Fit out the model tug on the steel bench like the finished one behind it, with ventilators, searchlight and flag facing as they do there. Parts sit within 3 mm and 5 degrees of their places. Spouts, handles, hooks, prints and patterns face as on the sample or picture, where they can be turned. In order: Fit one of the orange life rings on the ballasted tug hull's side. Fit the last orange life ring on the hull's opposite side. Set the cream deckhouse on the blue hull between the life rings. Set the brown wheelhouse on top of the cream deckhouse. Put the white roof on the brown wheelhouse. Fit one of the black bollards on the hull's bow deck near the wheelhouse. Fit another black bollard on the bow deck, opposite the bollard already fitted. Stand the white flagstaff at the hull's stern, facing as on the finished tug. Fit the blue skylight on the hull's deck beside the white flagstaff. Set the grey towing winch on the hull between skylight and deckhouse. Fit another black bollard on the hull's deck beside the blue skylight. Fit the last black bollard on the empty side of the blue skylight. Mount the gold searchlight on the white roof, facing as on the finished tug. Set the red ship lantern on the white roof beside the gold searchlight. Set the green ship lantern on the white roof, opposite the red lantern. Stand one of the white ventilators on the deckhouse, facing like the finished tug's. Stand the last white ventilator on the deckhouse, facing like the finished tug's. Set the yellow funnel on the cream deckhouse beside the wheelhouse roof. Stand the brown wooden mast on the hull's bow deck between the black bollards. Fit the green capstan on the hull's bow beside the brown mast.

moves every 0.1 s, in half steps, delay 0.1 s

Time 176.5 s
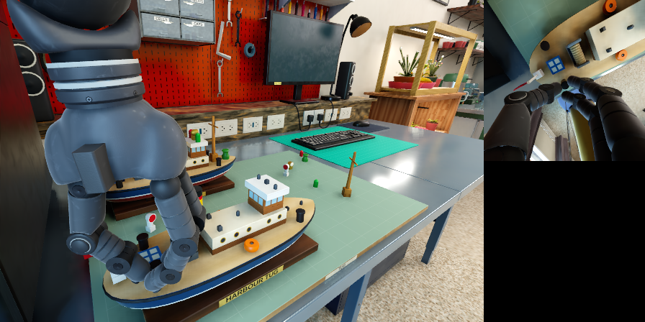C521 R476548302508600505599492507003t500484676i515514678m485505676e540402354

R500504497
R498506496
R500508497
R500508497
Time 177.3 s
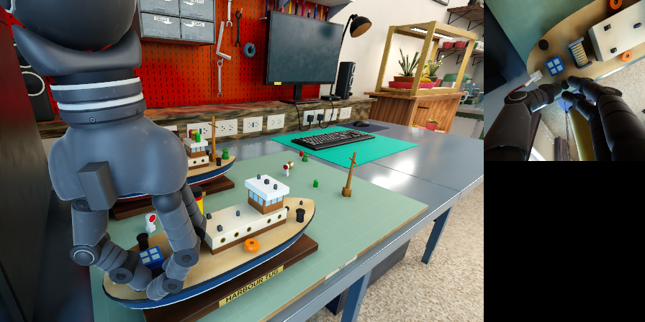C521 R476551302508600506599491507003t500484676i515514678m485505676e538404354

hold
hold
R500502497
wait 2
R500498497t500502500i500496499
R500496497t500499500i500499500
R500496497t500498500i500501500m500502500
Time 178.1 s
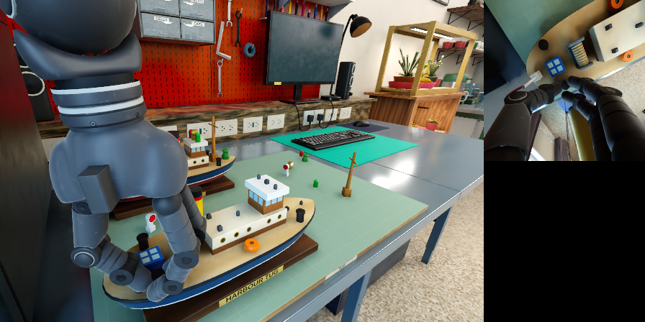C521 R476552302508599506599491507003t500484676i515514678m485505676e538405354

R500494497t500497500i500503500m500503500
R500488497t500496500i500504500m500505500
R500480497t500495500i500506500m500511501
R502462501t500497500i500504500m500512502
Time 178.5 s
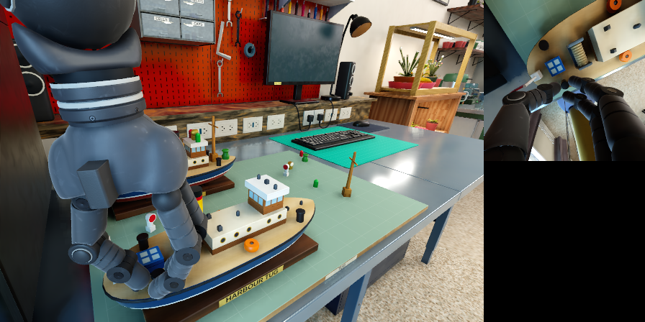C521 R476551302508600506599491507009t500481676i515517678m485508676e538404354

R503444512500502500500m500510502e535462497
R510436536500504500500t500499500i500501500m500506501e557454502
R518440562498506499500
R526456594498512499500
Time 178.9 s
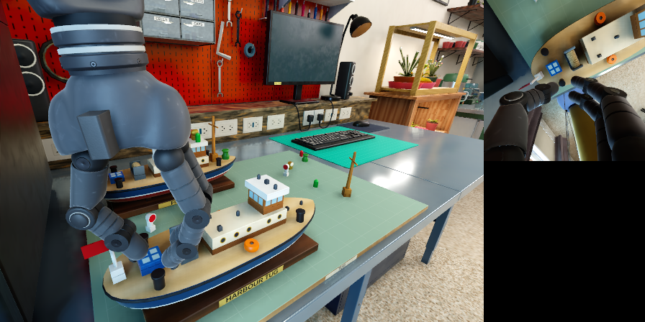C521 R477541306508600505599492506020t500478676i515521678m485519677e545397353

R531476616497520498500t500499501
R535496624497530498500e588514533
R533506623497538498500e577524532
R534514618496544499500e577530532
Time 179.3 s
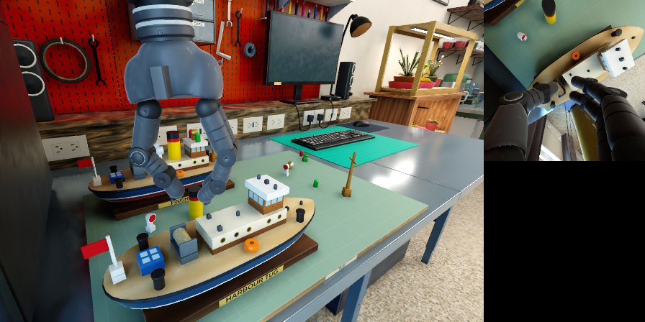C521 R484535329509600501599491493022t500477677i515521678m485521678e564395359

R537516615496548499500e575540534
R541518613496552499500e575544531
R543518610494554501500e575546528
R546520610496554502500e577544525
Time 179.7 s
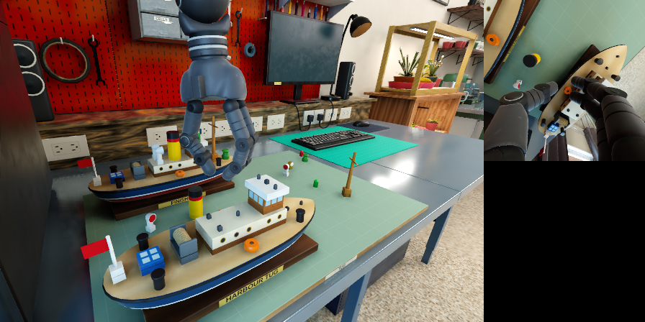C521 R491539353509599494591489460022t500477677i515521678m485521678e580402365

R549518607496554502500e574544522
R553518605496554502500e572546518
R554518603496552502500e574546515
R557518603496552505500e571548513
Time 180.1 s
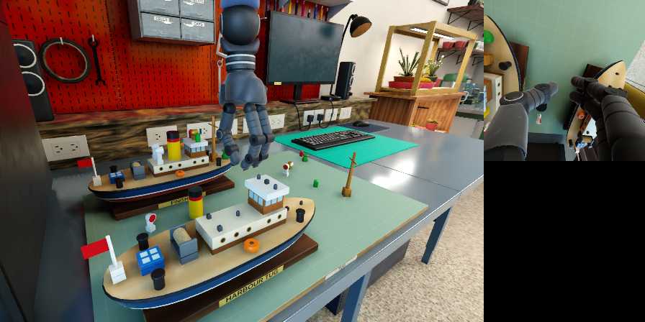C521 R502543377504599486569487429022t500477677i515521678m485521678e596411370

R558518601496552505500e571546510
R561518601496552505500e568546507
R564520601499552504500e565544505
R567518603499548504500
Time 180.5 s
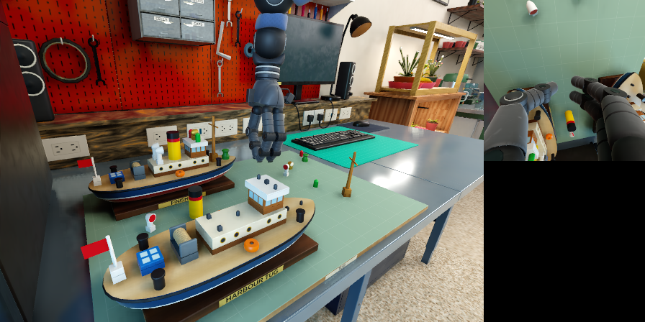C521 R514548398495598482538485409022t500477677i515521678m485521678e611420372

R568518604499542504500e553560506
R570520605499534504500e545566507
R569518600500524503500
R559514584502516501500
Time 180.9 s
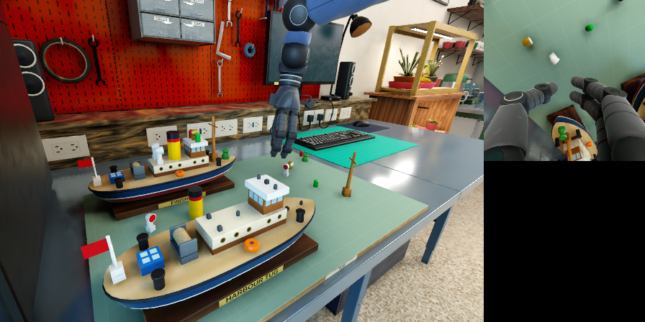C521 R528552420487598483509484402022t500477677i515521678m485521678e623431372

R543512562503508500500
R528512542503504500500
R517514526
R509512512
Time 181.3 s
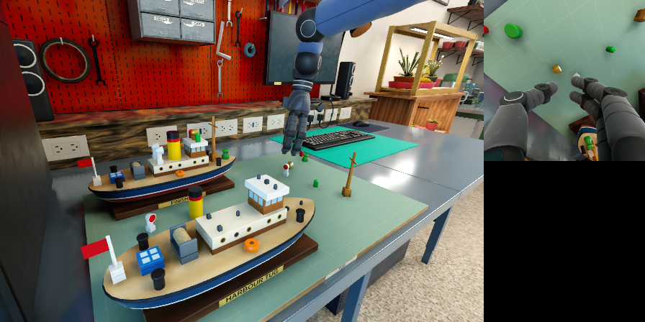C521 R538556436485597484501484401022t500477677i515521678m485521678e625435373

R503510505
hold
hold
hold
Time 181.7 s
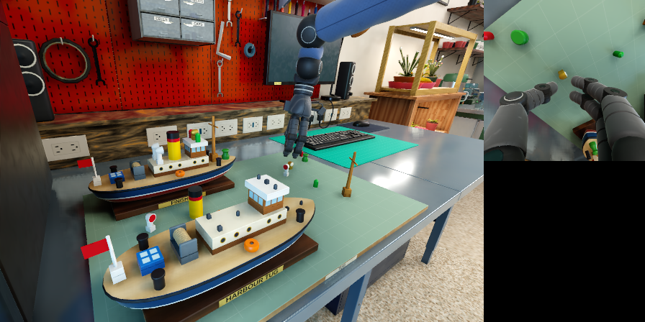C521 R540559438485598484501484401022t500477677i515521678m485521678e624437373

hold
hold
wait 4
R500500497500496500500
R500504497500492500500
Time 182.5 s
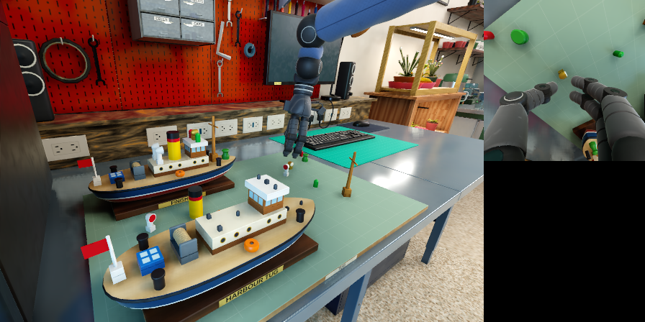C521 R540559438485598485501485401022t500477677i515521678m485521678e624436373

R499516494500486500500
R499526494500482500500
R501532496500486500500e485540509
R500532497
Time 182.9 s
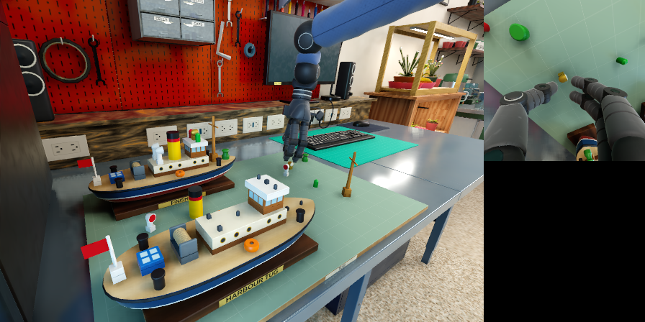C521 R540563437486598483512484402022t500477677i515521678m485521678e621438374

R501526496
R500512497
hold
hold
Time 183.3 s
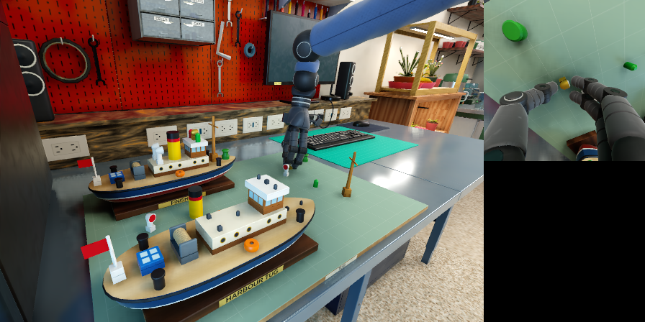C521 R540568437487598482513484402022t500477677i515521678m485521678e621443375

hold
Rt500506500i500495500m500496501
hold
Rt500506500i500495500m500496500
Rt500506500i500495500m500494500
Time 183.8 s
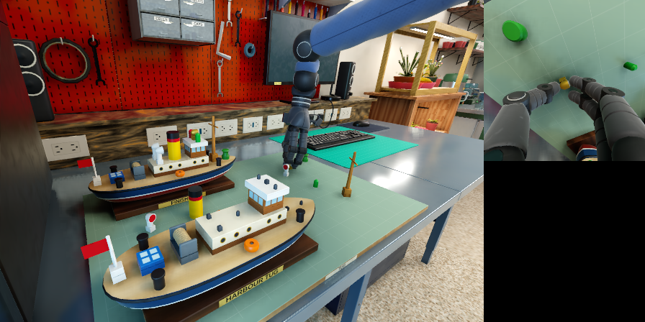C521 R540568437486598483513484402014t500481677i515517678m485518679e621443375

Rt500506500i500495500m500494500
Rt500501500i500499500
Rm500494500
Rm500494500
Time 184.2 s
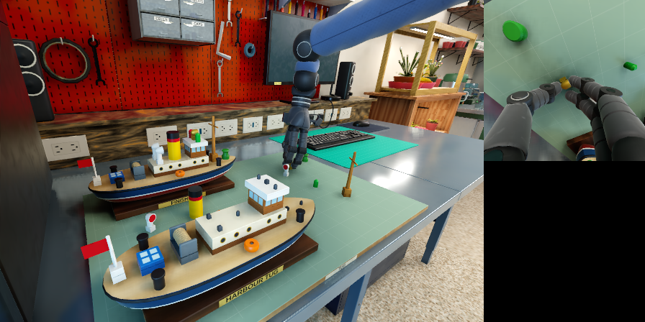C521 R540568437486598483513484402008t500484678i515517679m485512678e621443375

Rt500506498i500495499m500498499
Rt500509497i500493498m500498498
Rt500511496i500491497m500497497
hold
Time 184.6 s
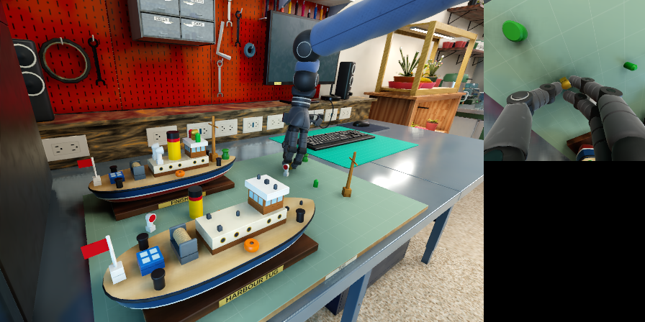C521 R540568437487598483513484402004t500486677i515517679m485508677e621443375

Ri500490496
hold
hold
R498488496
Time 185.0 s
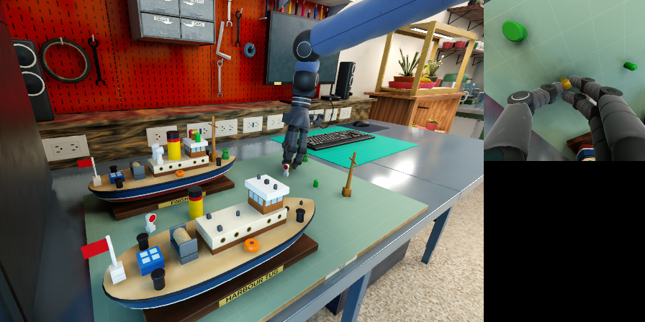C521 R540568437486598483513484402002t500487677i515517679m485506676e621443375

R498478496
R496460489
R493444477500498500500
R485432448500490500500
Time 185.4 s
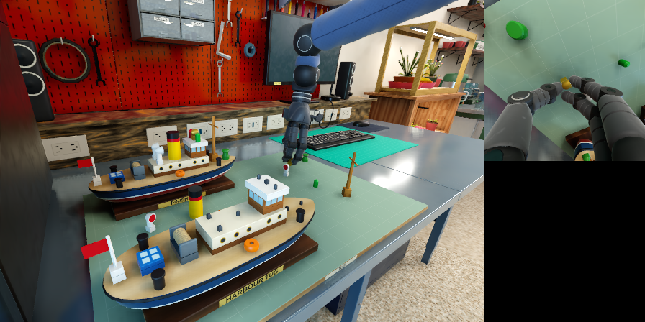C521 R540563436486598483513485402002t500487677i515517679m485506676e622441375

R478426422500482500500
R469432400500470500500
R465444392498458499500e493456492
R464458388498446499500
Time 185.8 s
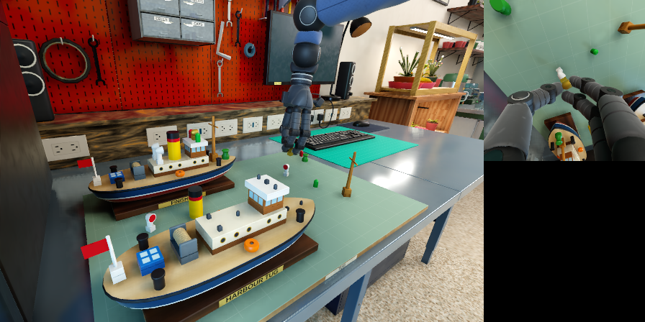C521 R535549420489598482528485405002t500487677i515517679m485506676e628433372

R463464392497440498500
R466468394497438498500
R465468392497436498500
R467472393498436499500e454460497
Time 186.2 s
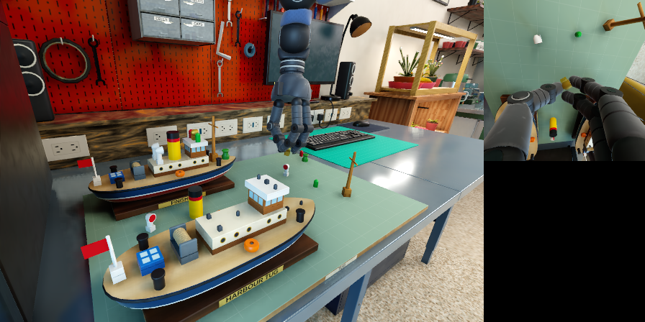C521 R528543398499598479564485425002t500487677i515517679m485506676e624424371

R465470392498436499500e448456495
R467470390498434499500
R465470392498436499500
R465470392498438499500
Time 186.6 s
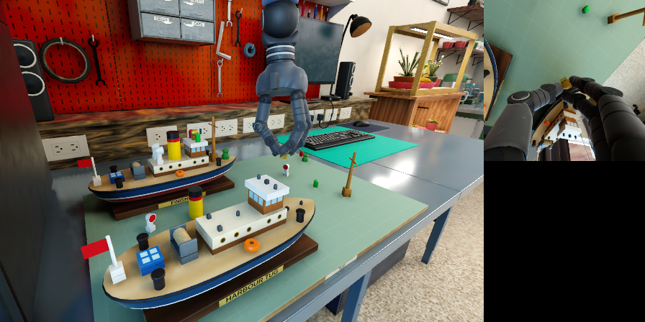C521 R522537376509598481591484462002t500487677i515517679m485506676e615414369

R464468390498442499500
R465468386498450499500e437460489
R466470387498460499500e435444479
R471474401498474499500e441438474
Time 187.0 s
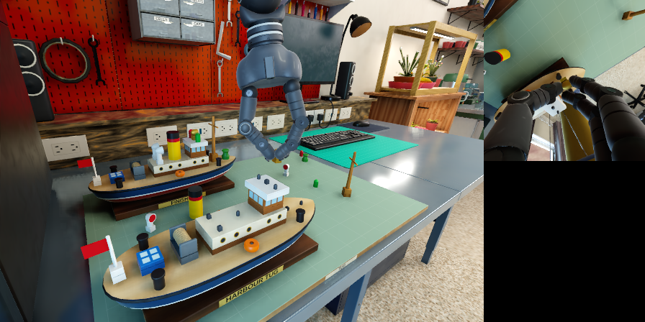C521 R515531354516598486599483499002t500487677i515517679m485506676e603406367

R476480420498486499500e456460481
R482490442497494500500e475486493
R487500462497498500500e486504502
R494506478
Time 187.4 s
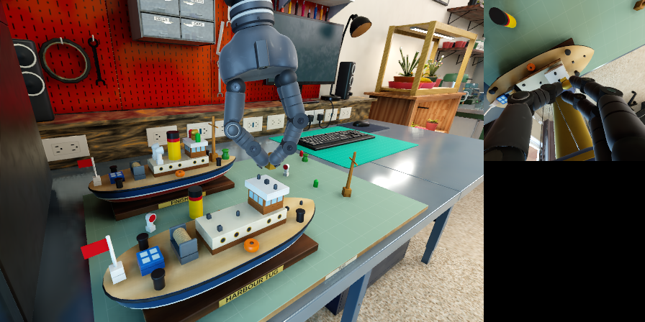C521 R510528339518598488598483509002t500487677i515517679m485506676e593396363

R495506486
R496504492
hold
hold
